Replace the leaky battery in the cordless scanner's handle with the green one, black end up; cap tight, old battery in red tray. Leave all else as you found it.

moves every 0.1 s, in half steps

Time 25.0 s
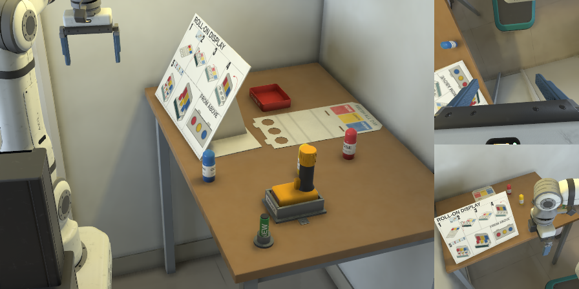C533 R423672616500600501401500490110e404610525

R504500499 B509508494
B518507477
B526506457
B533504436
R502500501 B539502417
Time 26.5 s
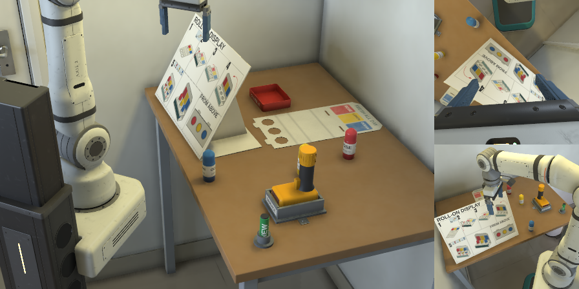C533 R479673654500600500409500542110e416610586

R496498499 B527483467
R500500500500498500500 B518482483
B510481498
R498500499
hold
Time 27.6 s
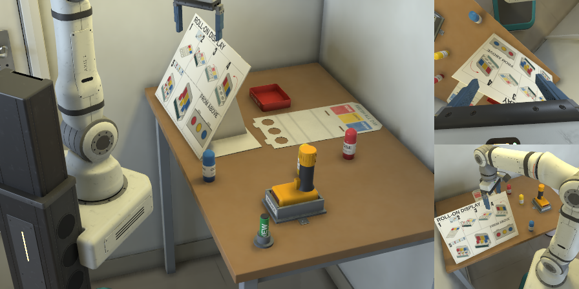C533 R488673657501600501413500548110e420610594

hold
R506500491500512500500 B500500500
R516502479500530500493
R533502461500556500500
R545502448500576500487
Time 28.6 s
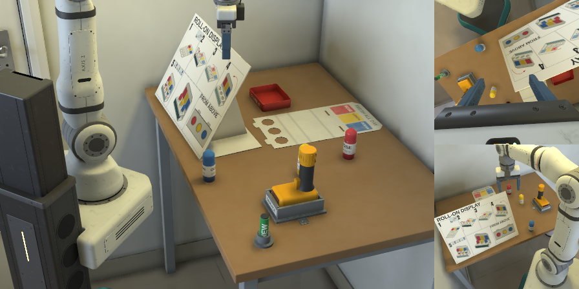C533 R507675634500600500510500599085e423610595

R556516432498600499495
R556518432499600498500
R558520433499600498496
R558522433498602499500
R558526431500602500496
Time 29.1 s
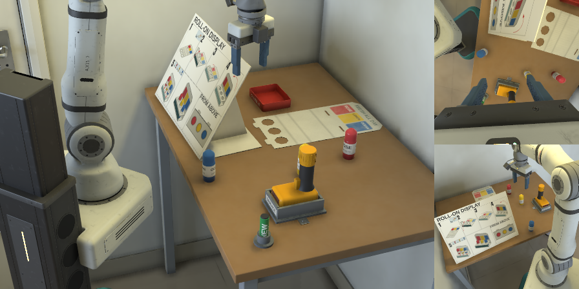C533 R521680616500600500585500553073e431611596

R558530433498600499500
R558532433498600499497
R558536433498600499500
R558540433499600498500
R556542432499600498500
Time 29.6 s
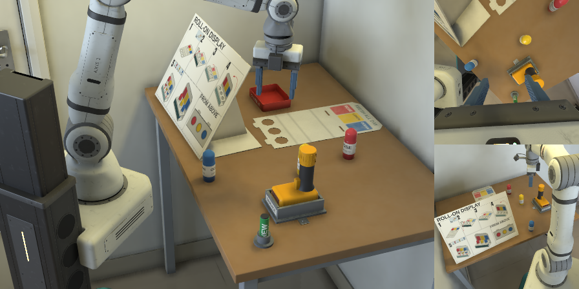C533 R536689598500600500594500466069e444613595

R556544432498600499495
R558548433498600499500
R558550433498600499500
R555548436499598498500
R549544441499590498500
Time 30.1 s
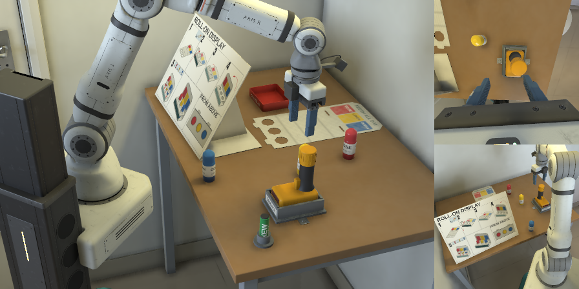C533 R550702581500600500533500406064e460619590

R537534456498566499500
R524522471498542499497
R512510487498520499500
hold
hold
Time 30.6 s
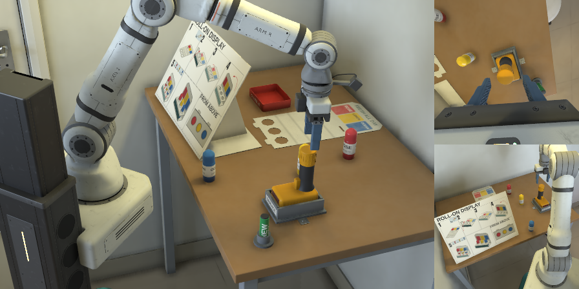C533 R555706576500600500506500400061e467622587

R499498502500500500500
hold
R500500500
hold
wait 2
R498516501
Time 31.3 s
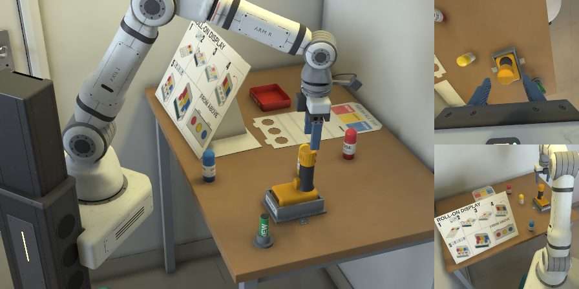C533 R555706576500600500506500400061e467622587

R496534501501500498495
R495552503
R493560502
R496550501
R498530499
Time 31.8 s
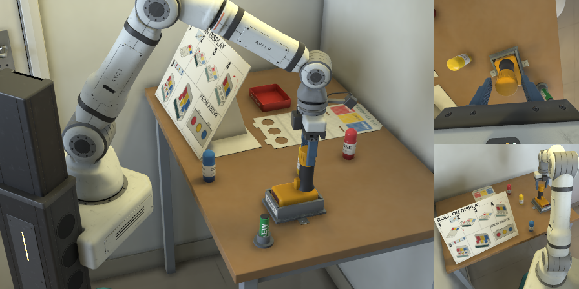C533 R554718576500600500506500400056e469623587

R500512500
hold
hold
R500498500500500500460
R500498500500500500460
R500500500500500500460
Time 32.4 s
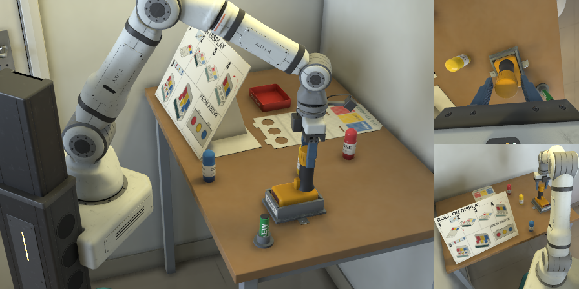C533 R554719576501600500506500400048e469624587

R500500500500500500460
R500500500500500500460
hold
hold
hold
R500500500500468500500
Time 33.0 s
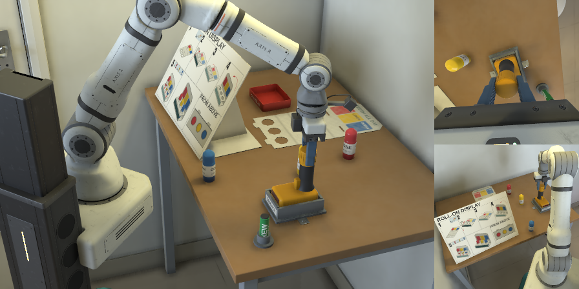C533 R554719576501600500508500400037e469624587

R500500500502434501500
R500500500502406501500
R500500500500392500500
R500500500500386500500
R500500500502386501500
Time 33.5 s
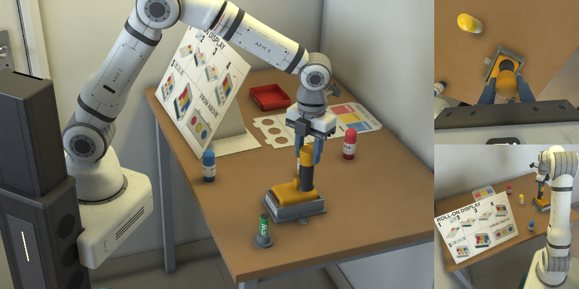C533 R554719576501600500582500443037e469624587

R501500498501386502500
R500500500501386502500
R500500500500386500500
R498500499500384500500
R500500500501384502500
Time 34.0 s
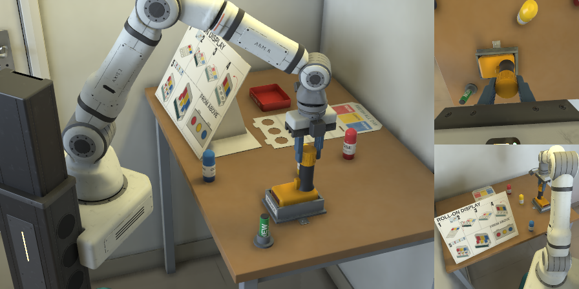C533 R554719576501600500591499541037e469624587

R500500500501386502500
R500500500499386502500
R498500499500386500500
R498500499499386502500
R501500498499386502500
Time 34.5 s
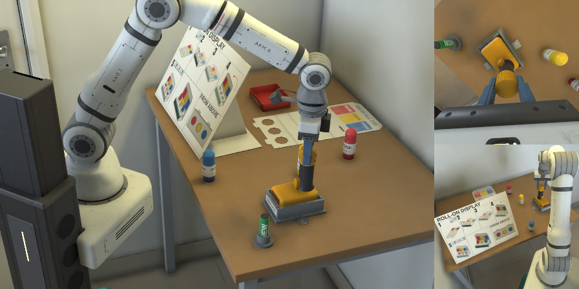C533 R554719576501600500513500599037e469624587

R501500498499384502500
R501500498499384502500
R499500498499386502500
R498500499500386500500
R500500500500386500500
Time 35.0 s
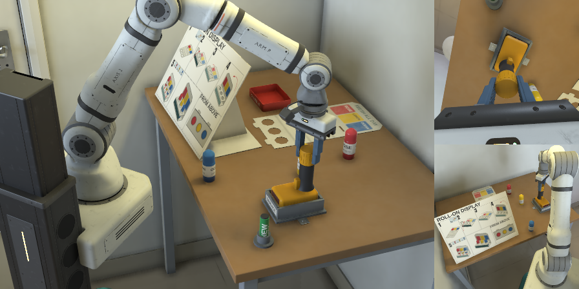C533 R554719576501600500422500563037e469624587

R500500500499384502500
R500500500499384502500
R500500500500386500500
R500500500500386500500
R500500500500386500500
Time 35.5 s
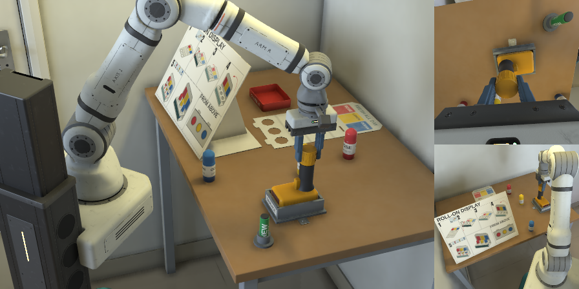C533 R554719576500600500406500466037e469624587

R500500500500386500500
R500500500500388500500
R500500500500398500500
R500500500500416500510
R500500500500450500500
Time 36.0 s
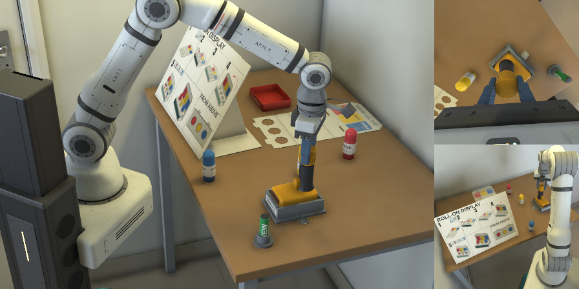C533 R554719576500600500465500406041e469624587

hold
hold
R500500500500506500500
R500500500500528500500
R501500498500558500500
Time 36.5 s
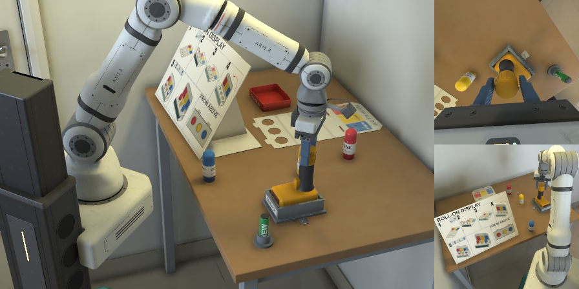C533 R554719576500600500456500410047e469624587

R501500498500584500500
R500500500498598499500
R499498502498606499500
R499498502500608500500
R500500500500608500500
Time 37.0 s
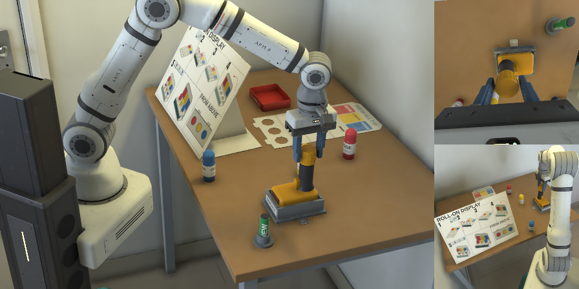C533 R554719576500600500402500478047e469624587

R501500498500606500500
R500500500498606499500
R500500500498608499500
R500500500500608500500
R500500500500608500500
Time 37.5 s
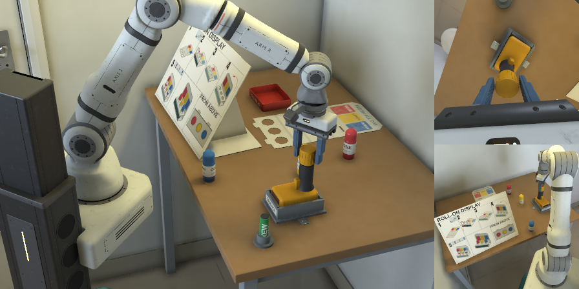C533 R554719576500600500426500568047e469624587

R500500500499606502500
R500500500499606502500
R500500500498608499500
R500498500498608499500
R499498502500606500500
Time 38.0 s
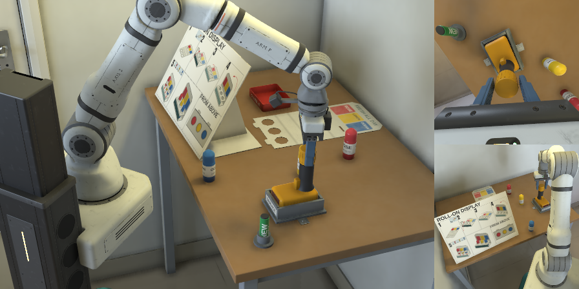C533 R554719576500600500504500600047e470624587

R500500500500604500500
R500500500498594499500
R500500500498576499500
R500500500500546500500
hold
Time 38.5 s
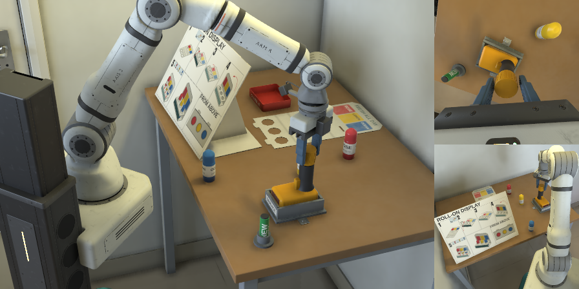C533 R554719576500600500570500571047e470624587

hold
R500500500500500500460
R500500500500500500460
R500500500500498500460
R500500500500498500461
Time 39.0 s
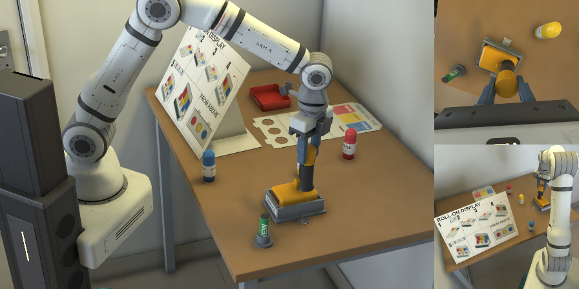C533 R554719576500600500570500572038e470624587

R500500500500496500500
R500498500500472500500
R500498500500442500500
R500498500500416500500
R500498500502402501500
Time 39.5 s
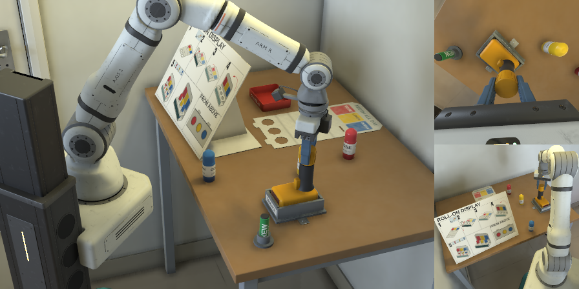C533 R554719576500600500532500595038e470624587

R500498500502394501500
R500498500502392501500
R500500500500392500500
R500500500500394500500
R500500500502394501500
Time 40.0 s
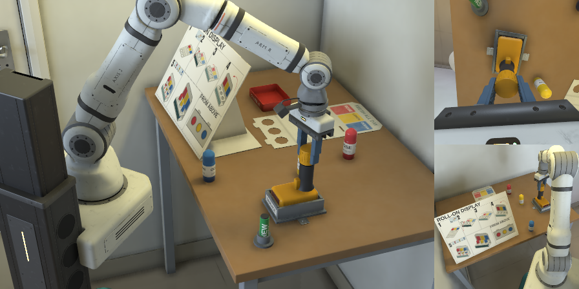C533 R554719576500600500441500581038e469624587

R500498500502392501500
R500500500502392501500
R500500500500392500500
R498500499499392502500
R500500500499392502500
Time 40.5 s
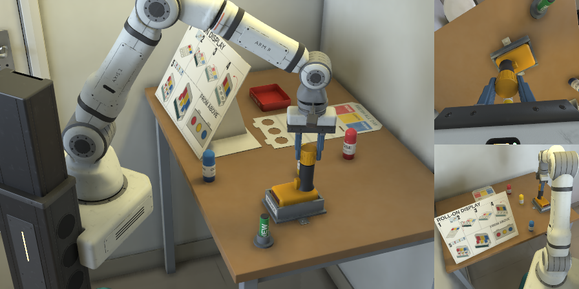C533 R554718576501600500400501497038e469624587

R498500499499392502500
R498500499499394502500
R499500498499394502500
R501500498501394502500
R501500498499406502500
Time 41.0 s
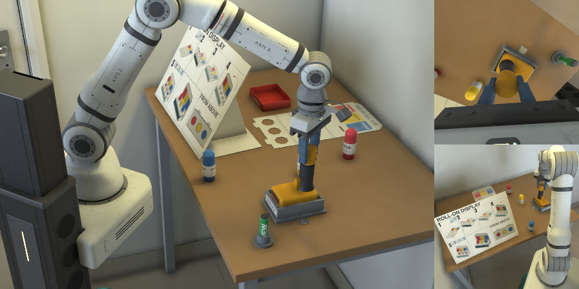C533 R554718576501600500444501417038e469623587

R500500500499424502510
R498500499500454500500
hold
hold
hold
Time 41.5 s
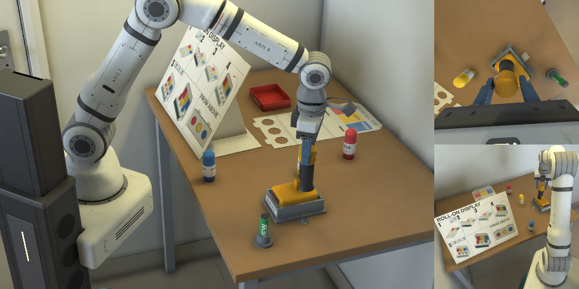C533 R554718576501600500469501405048e469623587

hold
R500500500499530502500
R500500500499560502500
R502500501498584499500
R500498500498598499500
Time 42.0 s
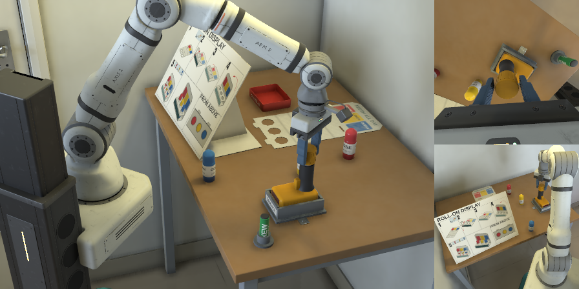C533 R554718576500600500437500422048e469624587

R500498500498606499500
R500500500500608500500
R500500500500608500500
R500500500498608499500
R500500500498606499500
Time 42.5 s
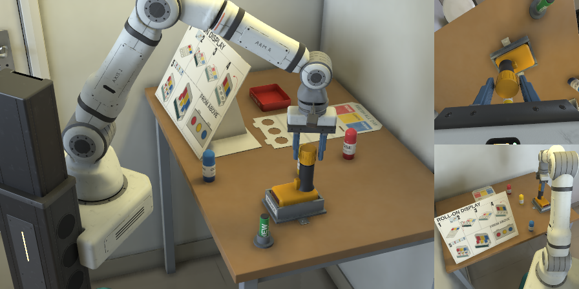C533 R554718576500600500401500516048e469624587

R499500502498606499500
R500500500500608500500
R500500500500608500500
R500500500500608500500
R500500500500606500500
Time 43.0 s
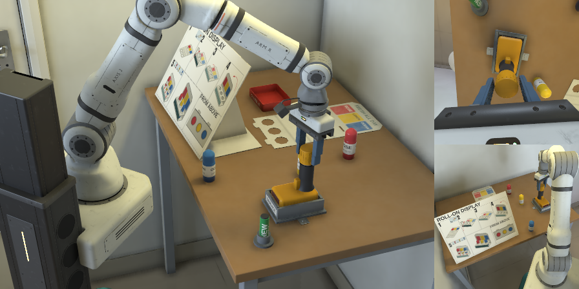C533 R554718576500600500457500590048e469624587

R500498500498606499500
R500500500498608499500
R500500500500608500500
R500500500500604500500
R500500500500594500500
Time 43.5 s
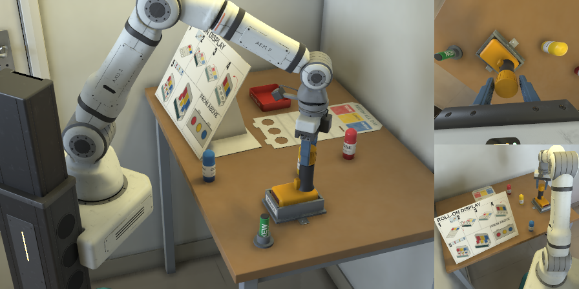C533 R554718576500600500548500588048e469624587

R499500502500576500500
R500500500500544500500
R501498498500516500500
hold
R500500500500500500460
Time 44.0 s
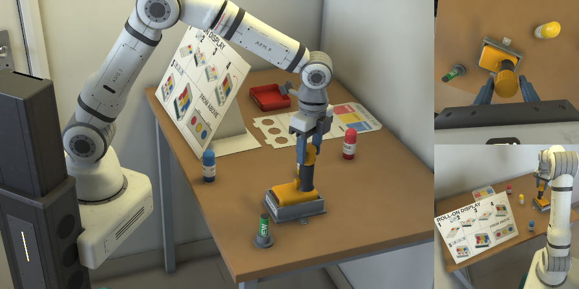C533 R554718576500600500570500572048e469624587

R500500500500500500460
R500500500500500500460
R500500500500500500460
hold
hold
R500500500500496500500
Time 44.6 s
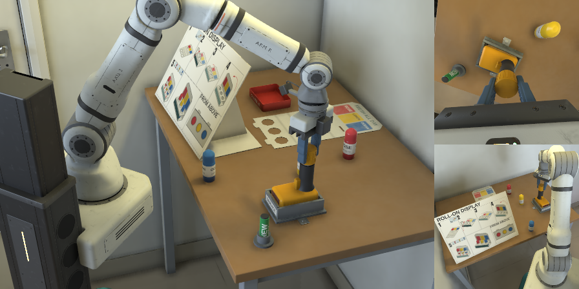C533 R554718576500600500570500571038e469624587

R500500500500472500500
R500500500500442500500
R500498500500416500500
R498498499500400500500
R498498499502394501500
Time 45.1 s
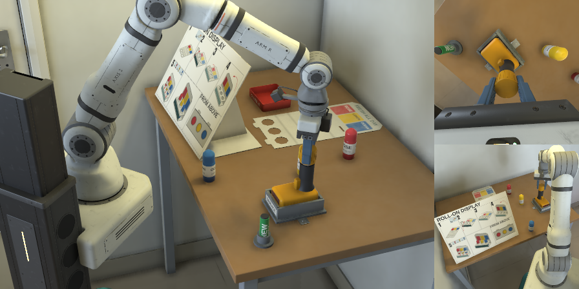C533 R554718576500600500522500597038e469624587

R500498500502394501500
R500500500500394500500
R500500500500392500500
R500500500500392500500
R500500500500392500500
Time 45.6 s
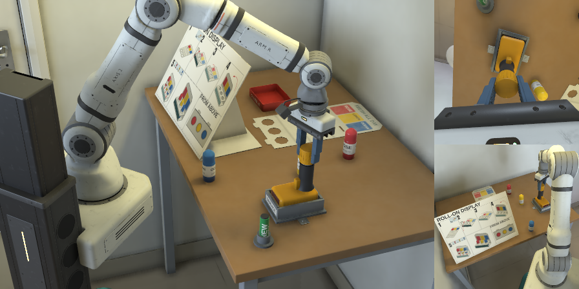C533 R554718576500600500433500574038e469624587

R500500500500392500500
R500500500499392502500
R501500498499392502500
R501500498501394502500
R499500498502394501500
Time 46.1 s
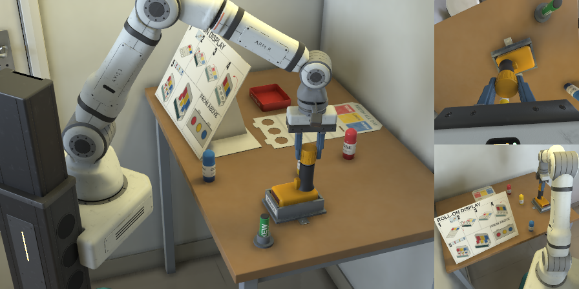C533 R554718576500600500400500497038e469624587

R498500499500392500500
R500500500500392500500
R500500500499394502500
R500500500499406502500
R500498500500424500500
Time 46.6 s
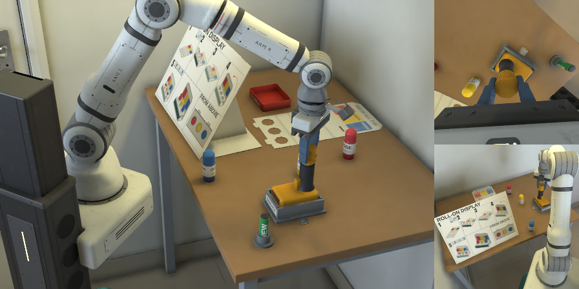C533 R554718576500600500450500413038e469624587

R500492500500456500500
R500486500500484500500
R500484500
R500484500
R500490500500500500500
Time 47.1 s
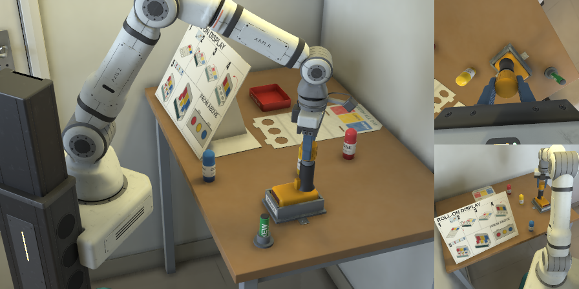C533 R554715576500600500468500405038e468623587

hold
R500498500
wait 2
R500500500
R500496500
R500486500
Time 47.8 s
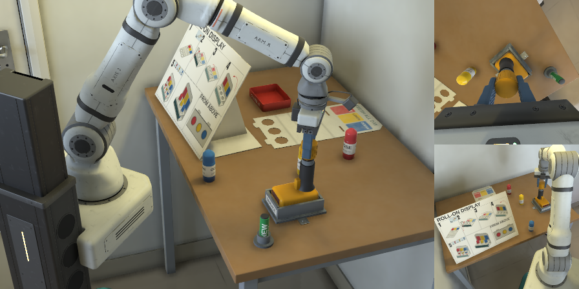C533 R554714576500600500468500405038e468623587

R493474511
R481466530
R466470555
R452484576
R445504587
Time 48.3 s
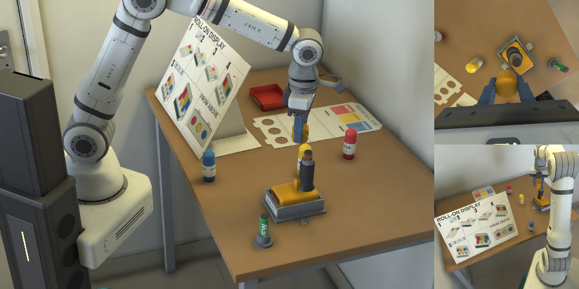C533 R548708586500600500468500405038e460619591

R443516588
R450532577
R460550564
R470566548
R478574533
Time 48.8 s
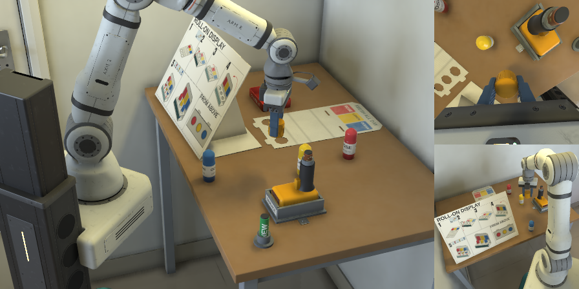C533 R536718605500600500468500405038e455617597

R486576521
R493576511
R496574505
R498570501
R498570499
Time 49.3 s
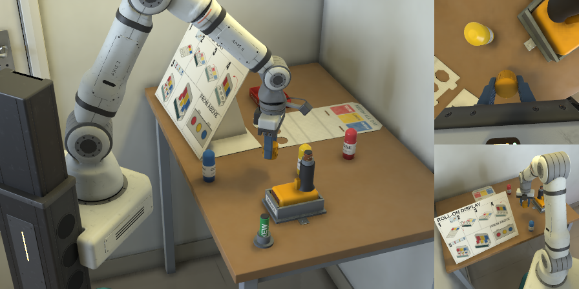C533 R534738608500600500468500405038e463620599

R500570500
R500562500
R500544500
R500526500
R500514500
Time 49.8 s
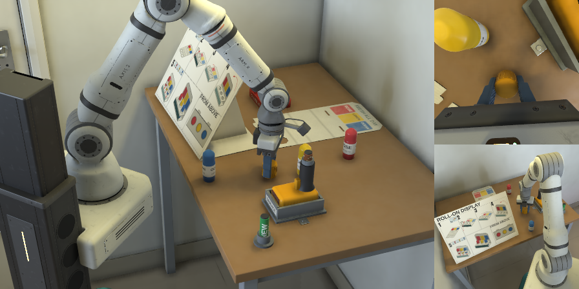C533 R534751608500600500468500405038e472625600

R500508500500500500518
hold
hold
hold
hold
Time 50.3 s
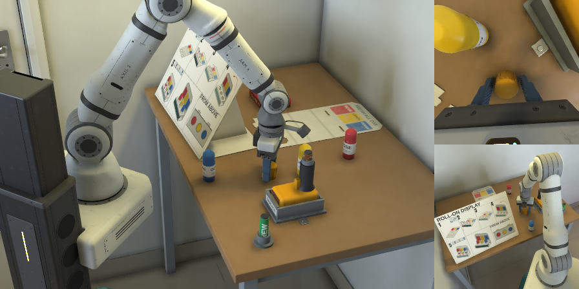C533 R534752608500600500468500405056e472625600

hold
R500500500
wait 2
R500488500
R500470500
R500442500
R501420498
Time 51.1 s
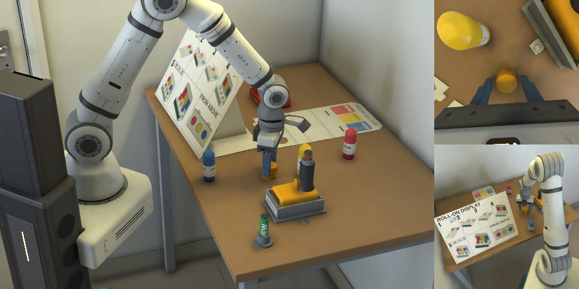C533 R534747608500600500468500405056e468623600

R503402497
R506394491
R514394481500502500500
R519398468500504500496
R531412448500506500500
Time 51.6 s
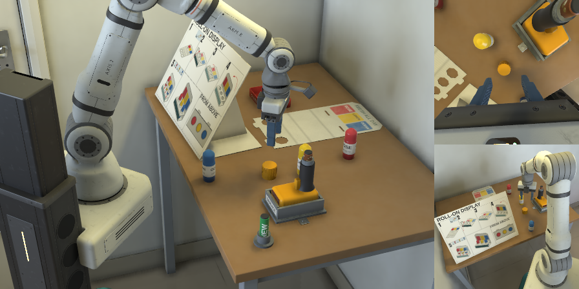C533 R536723605501600500468500405056e456617597

R543430433500508500493
R551452421499508502500
R554468415499510502497
R554480415500510500500
R548490424500508500500
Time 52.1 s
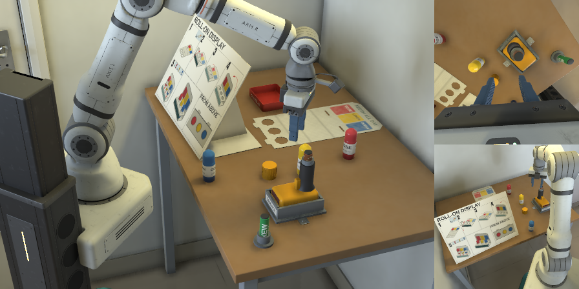C533 R547708586500600500461500408046e461619590

R534502445498506499500
R521508468
R509506488
R503502497
hold
hold
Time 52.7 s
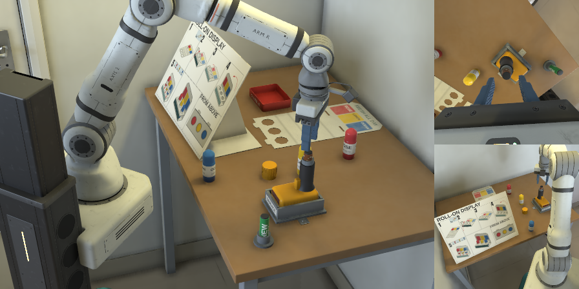C533 R554708576500600500457500410046e466622588

R500510500500500500497
R500524500500502500494
R500538500
R500544500500500500500
R500534500
